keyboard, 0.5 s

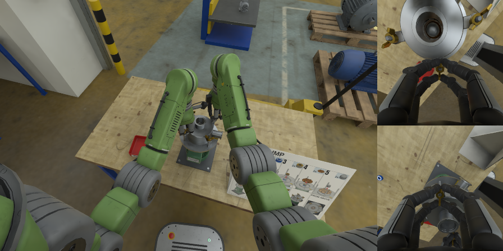R 117 616 469, 0 100 0, 26 -1 -97, 0, tips 19 -6 146, 18 9 147, -18 6 145, -18 -9 146. L -19 615 396, 0 100 -1, 28 -1 -96, 0, tips 18 9 146, 18 -6 146, -18 -9 147, -18 6 147. Base. Head 6 56. Camera 1652, 0 83 56, 100 0 0

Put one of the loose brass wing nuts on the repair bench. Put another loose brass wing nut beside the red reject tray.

R> a1 r9 thumb 0 -3 2 index 0 4 3 middle 0 5 3 ring 0 -5 3 L> r9 thumb 0 2 1 index 0 -6 3 middle 0 -5 3 ring 0 5 3
